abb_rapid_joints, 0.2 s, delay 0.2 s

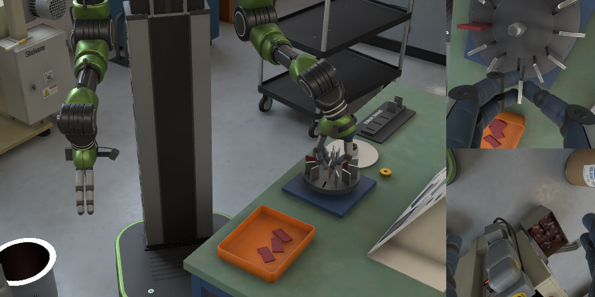R joints 10 -7 92 -3 -109 -5, 397 -282 73, 27 -5 -96, 96 -9 27, 126, tips 0 -75 146, 12 74 147, -12 74 147. L joints 12 -5 98 -25 -68 -134, 455 334 128, -5 -7 -100, 59 80 -9, 0, tips 0 9 145, 12 -7 146, -12 -6 147. Torso joints 810. Base. Camera 1739 -213 1084, -82 17 -55, 21 98 0
T_ROB_R: MoveAbsJ [10.0,-7.0,92.0,-3.2,-109.1,-4.6], vmax, fine, tool0;
T_ROB_R: g_MoveTo 126.1;
T_ROB_R: Set_thumb [0.0,-74.9,145.6];
T_ROB_R: Set_index [11.5,73.7,146.7];
T_ROB_R: Set_middle [-11.5,73.7,146.7];
T_ROB_L: MoveAbsJ [11.8,-4.6,97.9,-24.6,-67.9,-133.8], vmax, fine, tool0;
T_ROB_L: g_MoveTo 0.0;
T_ROB_L: Set_thumb [0.0,8.6,144.8];
T_ROB_L: Set_index [11.5,-7.5,146.2];
T_ROB_L: Set_middle [-11.5,-6.4,146.9];
Set_torso [810.1];
Set_base [0.0,0.0,0.0];

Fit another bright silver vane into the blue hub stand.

T_ROB_R: Set_index [11.5,73.6,146.8];
T_ROB_R: Set_middle [-11.5,73.6,146.8];
T_ROB_L: MoveAbsJ [11.7,-4.7,97.4,-24.7,-67.1,-133.3], vmax, fine, tool0;
T_ROB_L: Set_thumb [0.0,-6.0,137.7];
T_ROB_L: Set_index [11.5,3.7,140.8];
T_ROB_L: Set_middle [-11.5,6.0,141.0];
Set_base [0.1,-0.1,0.0];
